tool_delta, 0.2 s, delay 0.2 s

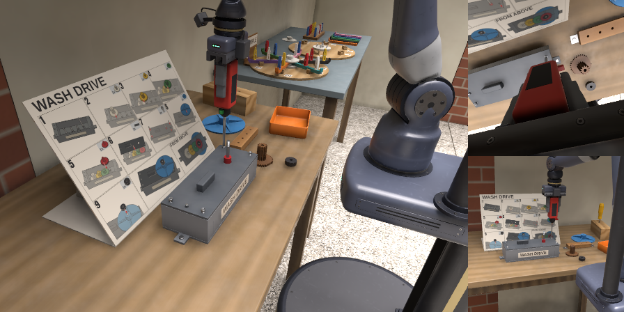R -7 269 753, -2 100 1, 41 0 91, 42. Base. Camera 493, 2 51 86, 100 -4 0

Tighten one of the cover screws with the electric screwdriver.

R499500509500499500490 B500500500
